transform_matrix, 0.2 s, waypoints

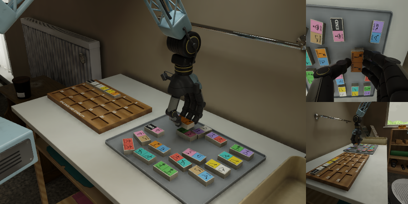R 712 -206 843, 5 -4 -100, 96 -29 6, 31, tips 0 -28 175, 30 26 178, 0 26 178, -30 26 178. Camera -145 -607 1365, 76 47 -44, 53 -85 1
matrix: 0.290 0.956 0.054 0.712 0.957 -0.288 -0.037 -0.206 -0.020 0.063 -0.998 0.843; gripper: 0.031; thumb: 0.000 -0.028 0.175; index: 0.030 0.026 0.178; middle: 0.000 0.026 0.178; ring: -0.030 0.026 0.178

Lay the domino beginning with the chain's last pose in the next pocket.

matrix: 0.288 0.955 0.074 0.728 0.957 -0.285 -0.050 -0.147 -0.026 0.085 -0.996 0.842; gripper: 0.016; thumb: 0.000 -0.011 0.169; index: 0.030 0.016 0.175; middle: 0.000 0.017 0.175; ring: -0.030 0.016 0.176
